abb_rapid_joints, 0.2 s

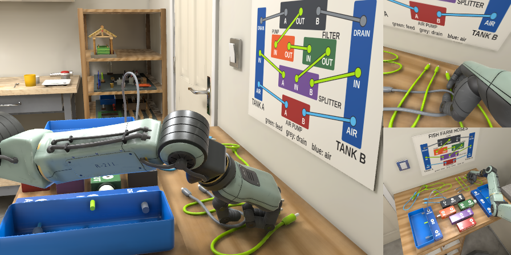R joints 27 31 70 35 -73 -16, 738 -167 4, 6 42 -91, 100 -9 2, 6, tips 22 39 129, 24 75 131, 8 53 89, -13 48 80. Torso joints 699. Base. Camera 480 -835 371, 22 94 -25, 97 -23 0
MoveAbsJ [27.4,31.5,70.5,34.8,-73.3,-15.6], vmax, fine, tool0;
g_MoveTo 6.0;
Set_thumb [22.3,38.5,128.6];
Set_index [23.6,74.6,131.0];
Set_middle [7.7,52.6,89.2];
Set_ring [-13.4,48.3,79.9];
Set_torso [699.2];
Set_base [0.0,0.0,0.0];

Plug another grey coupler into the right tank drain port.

g_MoveTo 0.0;
Set_thumb [22.3,42.5,128.6];
Set_index [24.6,68.8,131.1];
Set_middle [7.4,52.1,89.4];
Set_ring [-13.3,48.3,80.0];
